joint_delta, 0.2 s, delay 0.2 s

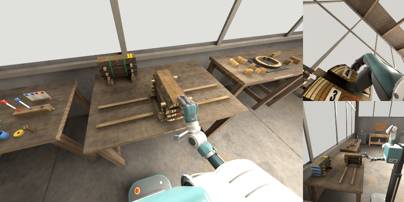R joints -31 32 4 120 46 37 -21, 444 -272 218, 100 0 -10, 10 1 100, 29, tips 17 8 125, 22 52 123, 6 53 120, -10 43 56, -22 41 51. Torso joints 729. Base. Head -15 50. Camera 124 -24 647, 62 -16 -77, -26 -97 0

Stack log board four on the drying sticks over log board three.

R494495505504509477494502t500499500i500501500m500501500r500500500l500500500 B500500500 E500500
